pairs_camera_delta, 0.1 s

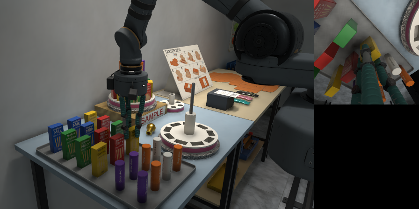R -85 91 800, -4 94 35, 62 -25 75, 26. Base. Camera 447, 4 -94 -34

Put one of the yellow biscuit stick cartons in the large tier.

position x=+1 y=+0 z=+1 grip=-4 | base forward=+0 left=+0 turn_left=+0.0
